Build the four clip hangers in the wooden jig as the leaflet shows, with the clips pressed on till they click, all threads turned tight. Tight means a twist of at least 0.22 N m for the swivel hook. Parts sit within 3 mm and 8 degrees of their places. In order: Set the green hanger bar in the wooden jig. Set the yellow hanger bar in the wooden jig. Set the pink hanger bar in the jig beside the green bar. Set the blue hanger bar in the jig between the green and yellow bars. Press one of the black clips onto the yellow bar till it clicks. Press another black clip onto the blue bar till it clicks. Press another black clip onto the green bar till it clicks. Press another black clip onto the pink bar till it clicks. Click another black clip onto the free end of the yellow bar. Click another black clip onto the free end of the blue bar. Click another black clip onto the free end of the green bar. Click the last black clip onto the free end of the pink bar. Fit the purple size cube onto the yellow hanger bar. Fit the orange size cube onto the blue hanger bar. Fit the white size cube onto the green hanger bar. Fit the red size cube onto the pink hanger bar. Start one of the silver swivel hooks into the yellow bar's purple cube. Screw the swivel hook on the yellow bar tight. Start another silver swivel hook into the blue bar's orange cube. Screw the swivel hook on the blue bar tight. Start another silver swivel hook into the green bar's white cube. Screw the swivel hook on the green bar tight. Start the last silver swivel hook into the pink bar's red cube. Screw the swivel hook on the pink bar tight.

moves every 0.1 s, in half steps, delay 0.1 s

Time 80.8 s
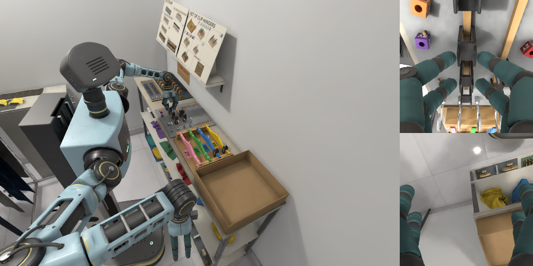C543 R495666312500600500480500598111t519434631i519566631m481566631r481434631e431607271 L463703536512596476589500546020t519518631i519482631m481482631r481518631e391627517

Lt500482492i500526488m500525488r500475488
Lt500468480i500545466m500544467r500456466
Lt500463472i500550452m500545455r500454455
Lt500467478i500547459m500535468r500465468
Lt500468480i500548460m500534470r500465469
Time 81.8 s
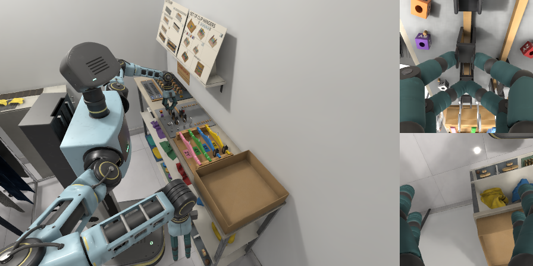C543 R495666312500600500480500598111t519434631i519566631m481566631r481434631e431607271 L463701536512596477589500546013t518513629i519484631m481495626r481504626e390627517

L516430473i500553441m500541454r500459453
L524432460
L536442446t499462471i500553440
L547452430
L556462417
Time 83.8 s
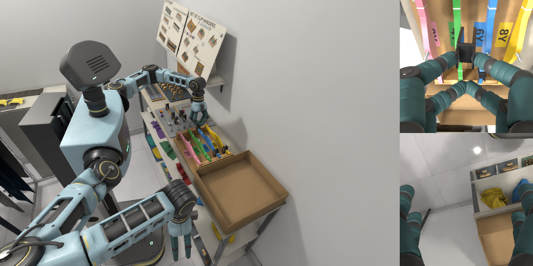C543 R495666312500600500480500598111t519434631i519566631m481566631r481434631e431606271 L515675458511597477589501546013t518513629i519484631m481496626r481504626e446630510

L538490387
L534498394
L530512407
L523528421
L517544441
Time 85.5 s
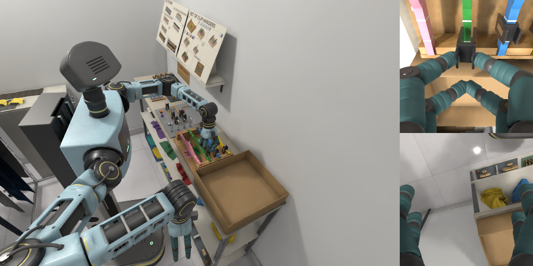C543 R495666312500600500480500598111t519434631i519566631m481566631r481434631e431606271 L527688427512597477589500546013t518513629i519484631m481496626r481504626e465636493

L495498504
hold
hold
hold
L498500501497502503500
L501500502497502508500
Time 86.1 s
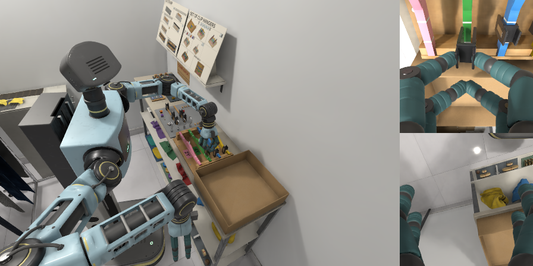C543 R495666312500600500480500598111t519434631i519566631m481566631r481434631e431606271 L527688427512597477589500546013t518513629i519484631m481496626r481504626e464636493

L501500502493502510500
L502500504493500510500
L499502503
L499506503499500503500
L496514502t501463474i499552437
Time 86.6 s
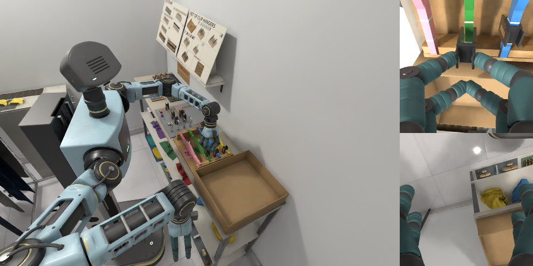C543 R495666312500600500480500598111t519434631i519566631m481566631r481434631e431606271 L527689427506596473589508545013t518513629i519484631m481496626r481504626e465637492

L496524502
L498532501
L498538501
L498540501
L498538501
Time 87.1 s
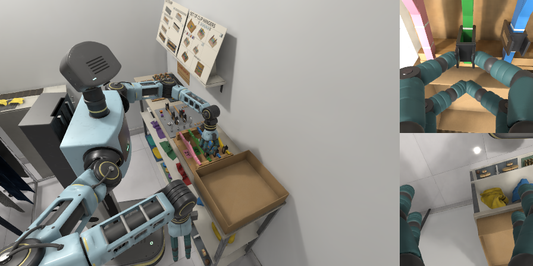C543 R495666312500600500480500598111t519434631i519566631m481566631r481434631e431606271 L527695427505596473589508545013t520513629i519484631m481496626r481504626e465640491

L496534502
L496530502
L497526503
L497526503
L499526503t498461469i500552443
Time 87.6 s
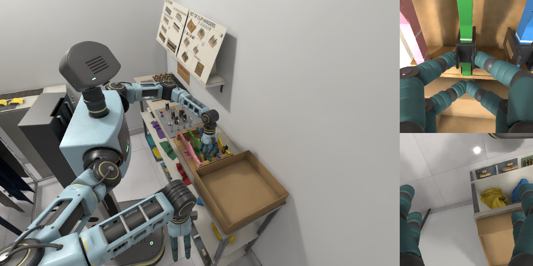C543 R495666312500600500480500598111t519434631i519566631m481566631r481434631e431606271 L527700427506596473589507545013t520513629i519484630m481496626r481504626e465641491

L499526503
hold
Lt501464473
hold
hold
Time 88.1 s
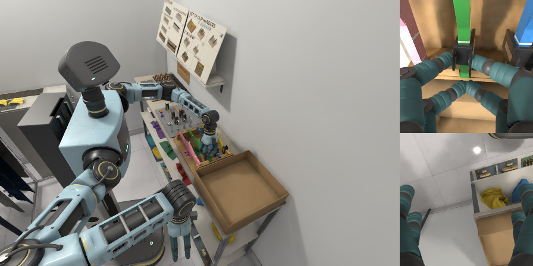C543 R495666312500600500480500598111t519434631i519566631m481566631r481434631e431606271 L527701428505596474589507545013t518510626i519481630m481496626r481504626e466642490

L496524500
L496526500
hold
L494526501
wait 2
L494518501
L494512501t500472482i500549462m500535468r500465467
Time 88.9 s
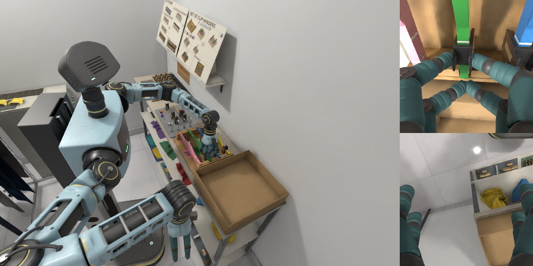C543 R495666312500600500480500598111t519434631i519566631m481566631r481434631e431606270 L527701428505596474589507545013t518510626i519481630m481496626r481504626e466642490

L494504501t500490496i500521492m500514492r500485492
L494500501t500501500i500499500m500499500r500501500
L494498501t500503500i500497500m500497500r500503500
Lt500504500i500495500m500496500r500505500
Lt500510502i500492500m500487502r500513502
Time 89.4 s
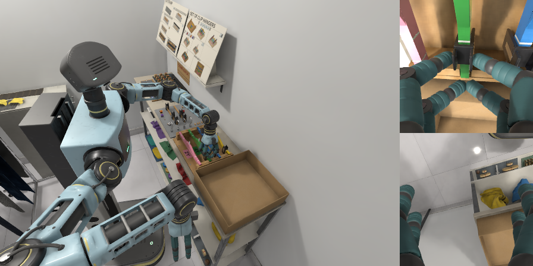C543 R495666312500600500480500598111t519434631i519566631m481566631r481434631e431606271 L527701428505596474589508545019t518514627i519479631m481493627r481507627e465642491

L496496502t500513503i500494500m500485503r500515503
L498482501t500511503i500499500m500486503r500513503
L497466503t500501502i500504500m500494502r500506502
L491450513t500498501
L482444528t500496501i500504500m500500501r500500501
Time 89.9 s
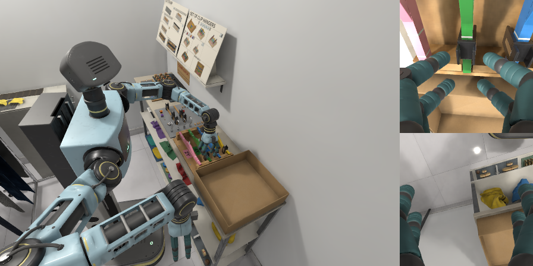C543 R495666312500600500480500598111t519434631i519566631m481566631r481434631e431606271 L527696428505596473589508545032t518524631i519476631m481478630r481522630e465640492

L472450548t500496499i500506499m500506499r500494499e469474543
L461464569500500500500t500484495i500524491m500524491r500475491e456480553
L449480590502500499500t500493498i500510497m500510497r500490497e435486568
L441492605t500503502i500495502m500494502r500506502e419490573
L434500614502500499500
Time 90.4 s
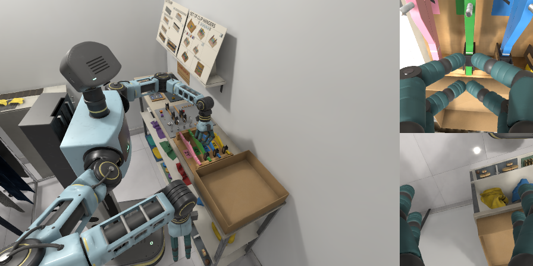C543 R495666312500600500480500598111t519434631i519566631m481566631r481434631e431606271 L518688444507596474589506545010t518515629i519489627m481490627r481510628e453635505

L431504618
L431506618
L432506620502500499500
L434506619
L432506620
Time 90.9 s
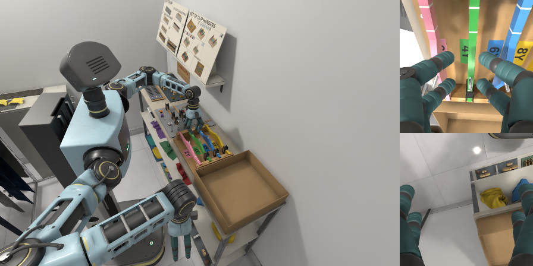C543 R495666312500600500480500598111t519434631i519566631m481566631r481434631e431606271 L504689467508596474589505546026t518521632i519479631m481479631r481521631e434634515

L431506618
L431506618502502499500
L433506617
L433506617502500499500
L433506617502500499500
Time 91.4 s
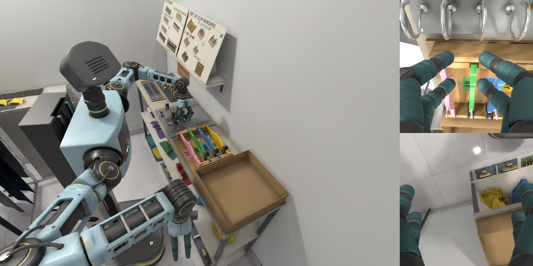C543 R495666312500600500480500598111t519434631i519566631m481566631r481434631e431606271 L489691494509596474589504545027t518521632i519479631m481479631r481521631e410631520

L432506615502500499500
L433504617504500498500
L433504617
L434504614
L434506614502500499500e465496492
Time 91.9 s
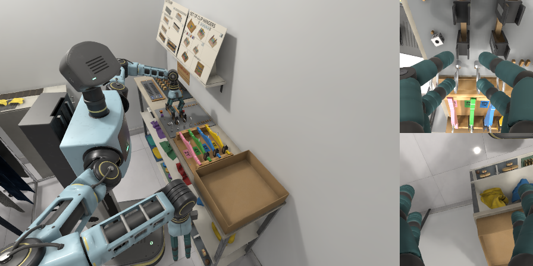C543 R495666312500600500480500598111t519434631i519566631m481566631r481434631e431606271 L472692523510596475589502545027t518521632i519479631m481479631r481521631e393627517

L433506613e472500493
L435506612504500498500e480506496
L444508597e495502498
L455512578
L472520548502500499500
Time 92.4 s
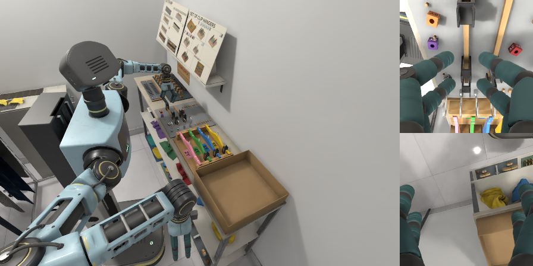C543 R495666312500600500480500598111t519434631i519566631m481566631r481434631e431606270 L458694546512596476589501545027t518521632i519479631m481479631r481521631e390627516

L485524525
L494518507
hold
hold
L499500498
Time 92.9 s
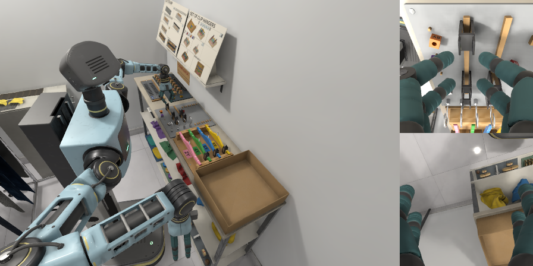C543 R495666312500600500480500598111t519434631i519566631m481566631r481434631e431606271 L456697549512596477589500545027t518521632i519479631m481479631r481521631e391627517

hold
hold
hold
L500498496
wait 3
L499512498
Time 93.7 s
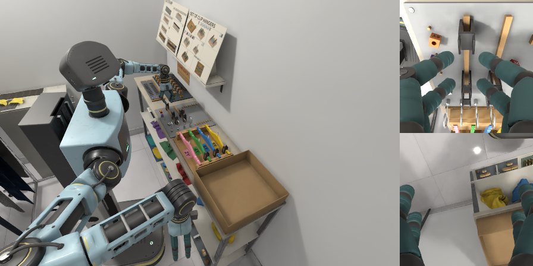C543 R495666312500600500480500598111t519434631i519566631m481566631r481434631e431606270 L457697549512597477589500545027t518521632i519479631m481479631r481521631e390627517

L499524498500498500500
L499530498
L499528498t500494500i500505500m500505500r500495500
L499520498
L497512499t500494499i500505500m500505500r500495500
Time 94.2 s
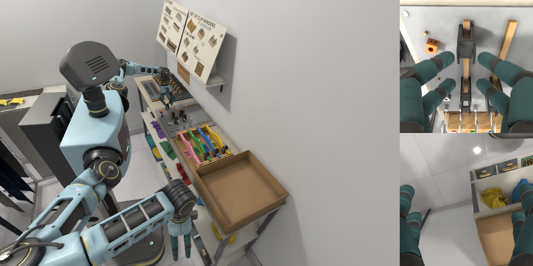C543 R495666312500600500480500598111t519434631i519566631m481566631r481434631e431606271 L457703549512596477589500546020t518517632i519481631m481481631r481518631e392628517

Lt500498499i500505500m500505500r500495500
Lt500484493i500523490m500521491r500478490
Lt501471484i500541473m500538475r500461474
L499500498t501465477i500547461m500541464r500459464
Lt500470482i500543467m500531475r500470475
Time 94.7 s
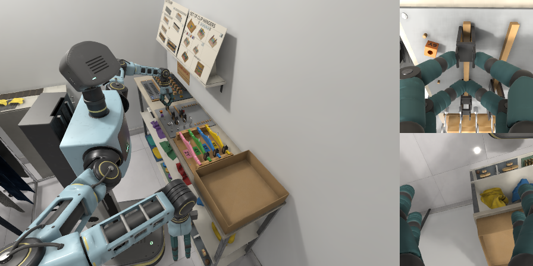C543 R495666312500600500480500598111t519434631i519566631m481566631r481434631e431606270 L457704549512597477589500546014t519514630i519484631m481495627r481504627e392628517

Lt500472484i500542470m500529478r500472478
Lt499473485i500542471m500528479r500472479
L500496500t500473485i500541471m500528480r500473480
L500484500
L499466498t500469481i500546463m500533473r500468473
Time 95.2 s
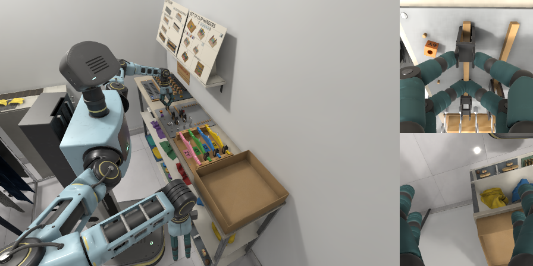C543 R495666312500600500480500598111t519434631i519566631m481566631r481434631e431606270 L457703549512597477589500546014t518514630i519484631m481495627r481504627e392628517

L501444493t500461471i500552445m500541456r500460456
L503428488t500460469i500553441m500541453r500459453
L510422478m500541453
L516426468
L525436453
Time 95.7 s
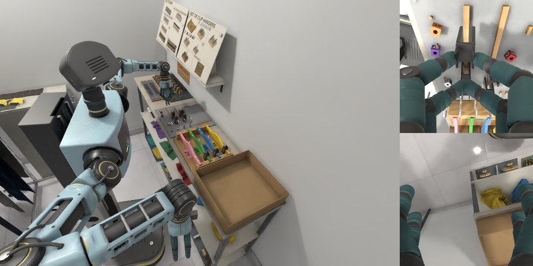C543 R495666312500600500480500598111t519434631i519566631m481566631r481434631e431606270 L458690546512597477589500546013t518513629i519484631m481495627r481504626e389626516

L532446441
L538460429
L543470421
L548482409e514510507
L556490401
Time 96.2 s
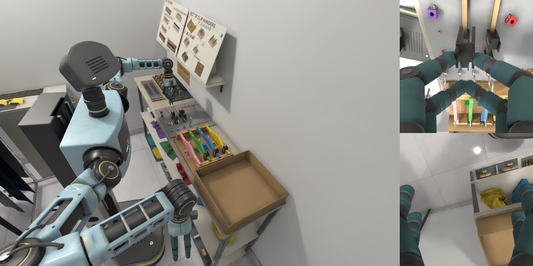C543 R495666312500600500480500598111t519434631i519566631m481566631r481434631e431606270 L468680530512597477589500546013t518513629i519484631m481495627r481504626e389626516

L559496393
L561500390t500461470i500553440
L562500387
L562502387
L562502387
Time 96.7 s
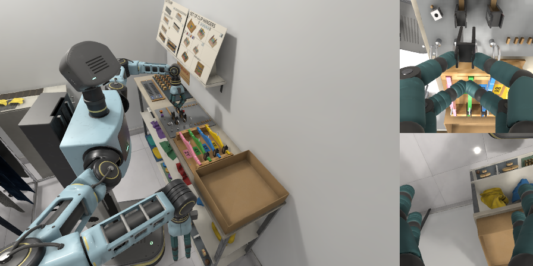C543 R495666312500600500480500598111t519434631i519566631m481566631r481434631e431606270 L482680505512597477589500546013t518513629i519484631m481495627r481504626e400628519

L560502388
L560500388
L560500388
L560500388
L560500386e598512483
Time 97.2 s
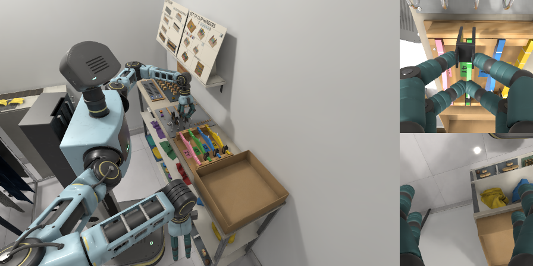C543 R495666312500600500480500598111t519434631i519566631m481566631r481434631e431606271 L497680480511597477589500546013t518513629i519484631m481495627r481504626e419631519

L554500384e601508475
L546500381t501461471i500552439e595502471
L537502379e593506463
L529500378
L521500375
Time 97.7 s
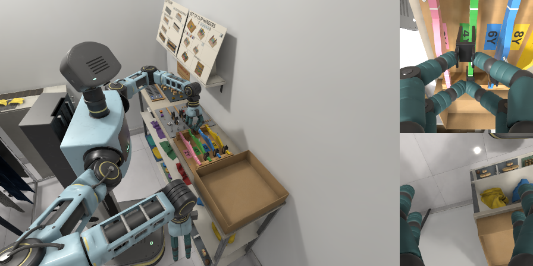C543 R495666312500600500480500598111t519434631i519566631m481566631r481434631e431606271 L508681454511597477589500546013t519513629i519484631m481495627r481504626e441633512

L516500373
L512502373
L510506379
L507518397
L505528421
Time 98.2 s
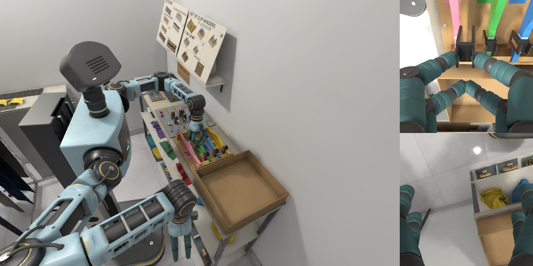C543 R495666312500600500480500598111t519434631i519566631m481566631r481434631e431606271 L512682426511597477589500546013t519513629i519484631m481495627r481504626e459635499

L502536453
L499536478
L498524496
hold
hold
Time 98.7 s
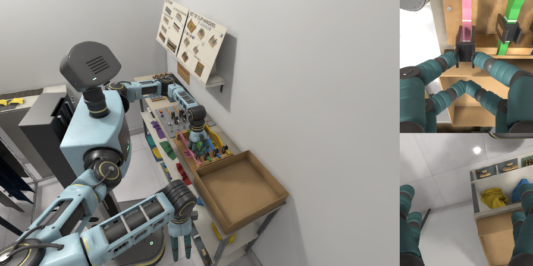C543 R495666312500600500480500598111t519434631i519566631m481566631r481434631e431606271 L513688420512597477589500546013t519513629i519484631m481495627r481504626e463638495

L496500502
hold
hold
L499502503495504503500
L502506504492506506500t499461472i500552438
L502514504492506506500
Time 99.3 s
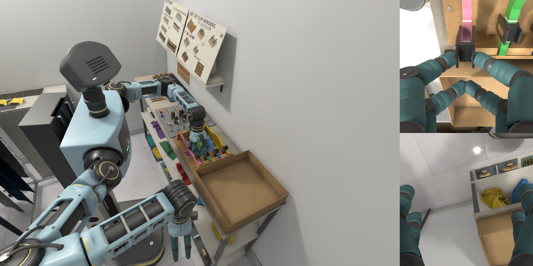C543 R495666312500600500480500598111t519434631i519566631m481566631r481434631e431606271 L513689420511596475589502545013t519513629i519484631m481495627r481504626e462639495

L499524503
L497532503
L496538502
L496540502
L498538501
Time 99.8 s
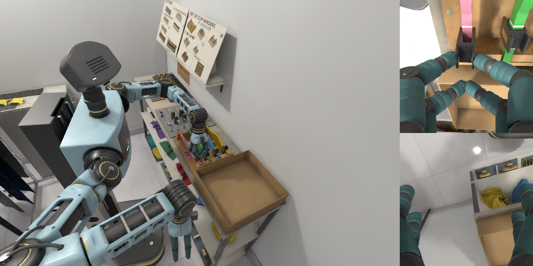C543 R495666312500600500480500598111t519434631i519566631m481566631r481434631e431606271 L513694420508596472590505543013t518513629i519484631m481495627r481504626e462641495

L498536501
L498534501e499508498
L498532501
L496536502
L496536502t502460468i500552444
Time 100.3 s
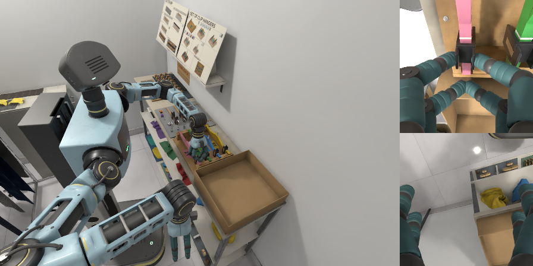C543 R495666312500600500480500598111t519434631i519566631m481566631r481434631e431606271 L513700420509596472590504543013t517513629i519484630m481495627r481504626e461643495

hold
hold
Lt500461470i500553446
hold
L498522501
L498516501
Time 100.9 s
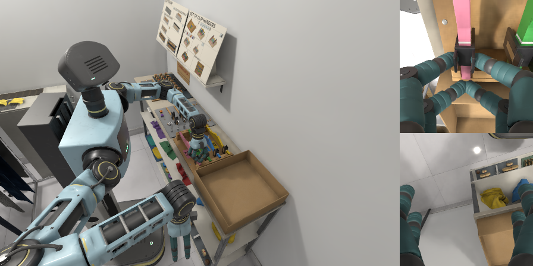C543 R495666312500600500480500598111t519434631i519566631m481566631r481434631e431606270 L513702420508596473590504543013t518513628i519483629m481495627r481504626e462644495

L498510501t501469480i500547463m500536467r500465467
L498504501t500488495i500520492m500515492r500486492
L497500499t500501500i500499500m500499500r500501500
L496498500t500503500i500497500m500497500r500503500
Lt500505500i500496500m500495500r500504500
Lt500510502i500492500m500487502r500514502
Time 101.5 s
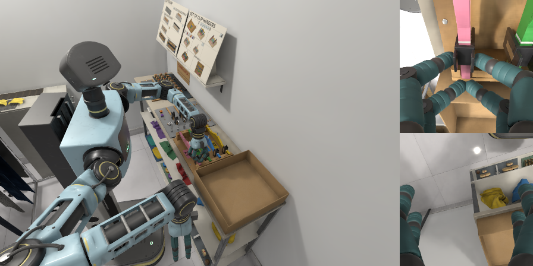C543 R495666312500600500480500598111t519434631i519566631m481566631r481434631e431606270 L513702420508596473590505543018t518515628i519481630m481493628r481506627e462644495

L498496501t500513503i500493501m500486503r500515503
L498482501499502498500t500507502i500497501m500487503r500514503
L499464503501508497500t501499501i500503501m500495502r500506502
L496448511506524495500t501489498i500516496m500515496r500486496
L494438520511540490500t500497501i500504500m500500501r500500501
